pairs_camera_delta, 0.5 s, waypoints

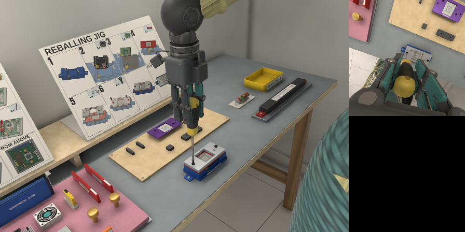R 34 -10 704, 8 85 53, 66 -44 61, 31. Camera 570, -9 -84 -53

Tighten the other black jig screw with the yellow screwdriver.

position x=+2 y=+1 z=-1 rotation rx=+5.1 ry=+53.6 rz=+32.8 grip=-8
